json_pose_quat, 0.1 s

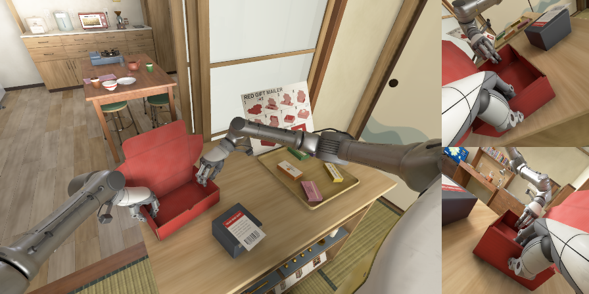R 646 -38 52, -5 37 -93, -12 92 37, 10, tips 18 43 132, 26 69 135, 7 69 134, -11 47 60. L 623 210 39, 0 0 -100, -8 100 0, 4, tips 17 -40 134, 26 -61 134, 7 -60 133, -11 -47 60. Base. Camera 130 242 667, 66 -44 -60, -54 -84 1
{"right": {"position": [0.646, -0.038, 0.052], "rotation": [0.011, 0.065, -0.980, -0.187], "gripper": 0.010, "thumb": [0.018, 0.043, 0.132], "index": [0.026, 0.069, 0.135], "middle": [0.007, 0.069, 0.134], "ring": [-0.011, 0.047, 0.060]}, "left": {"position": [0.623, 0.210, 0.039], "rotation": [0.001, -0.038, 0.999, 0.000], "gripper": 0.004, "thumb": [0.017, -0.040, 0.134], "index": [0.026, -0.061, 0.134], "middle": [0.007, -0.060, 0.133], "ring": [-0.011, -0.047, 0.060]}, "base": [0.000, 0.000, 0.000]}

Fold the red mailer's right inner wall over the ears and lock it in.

{"right": {"position": [0.645, -0.036, 0.051], "rotation": [0.009, 0.065, -0.987, -0.147], "gripper": 0.000, "thumb": [0.017, 0.045, 0.132], "index": [0.026, 0.068, 0.135], "middle": [0.007, 0.068, 0.134], "ring": [-0.011, 0.046, 0.061]}, "left": {"rotation": [0.000, -0.038, 0.999, -0.001], "gripper": 0.001, "thumb": [0.014, -0.068, 0.122], "index": [0.023, -0.049, 0.130], "middle": [0.006, -0.047, 0.126]}}
